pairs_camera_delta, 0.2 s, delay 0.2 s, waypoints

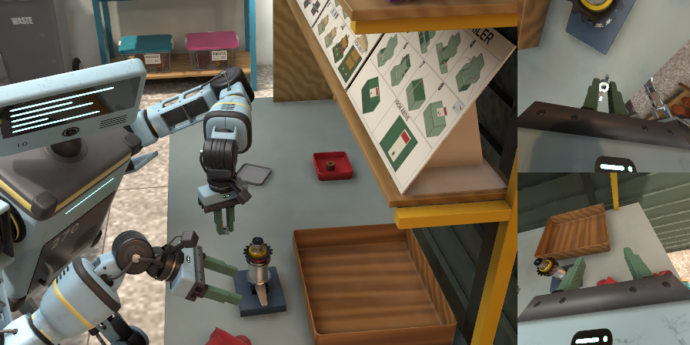R -52 219 1222, 87 35 36, 13 53 -84, 70. L -83 134 1527, 2 85 52, -90 24 -36, 17. Base. Camera 1062, -1 -85 -53

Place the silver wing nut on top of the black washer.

R: position x=+0 y=+0 z=+0 | L: position x=+45 y=-32 z=-81 rotation rx=+1.0 ry=+29.8 rz=+18.5 grip=-8 | base forward=+0 left=+0 turn_left=+0.0
